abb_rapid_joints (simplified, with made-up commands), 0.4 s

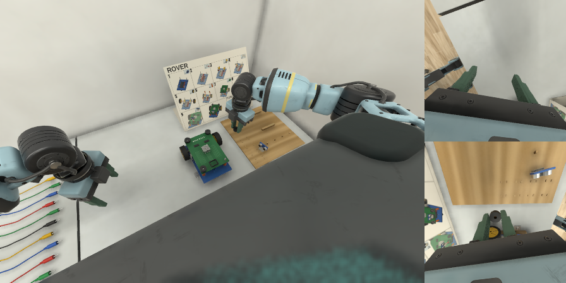R joints 80 53 -74 92 72 -83 -64, 502 -341 844, 1 -1 -100, -98 -21 0, 24. L joints 102 40 -96 113 -99 82 135, 432 163 912, 1 0 -100, 88 -47 1, 78. Torso joints 463. Base. Camera 143 -34 1371, 52 -27 -81, -46 -89 0
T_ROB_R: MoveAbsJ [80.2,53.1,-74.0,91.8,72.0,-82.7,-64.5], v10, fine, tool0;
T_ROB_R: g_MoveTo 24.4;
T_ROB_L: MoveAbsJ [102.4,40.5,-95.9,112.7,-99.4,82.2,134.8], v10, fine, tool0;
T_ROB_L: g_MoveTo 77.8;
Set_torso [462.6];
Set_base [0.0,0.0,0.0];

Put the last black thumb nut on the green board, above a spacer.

T_ROB_R: MoveAbsJ [82.0,54.6,-76.3,106.5,72.3,-85.8,-99.1], v200, fine, tool0;
T_ROB_R: g_MoveTo 0.0;
Set_base [0.0,0.1,0.0];
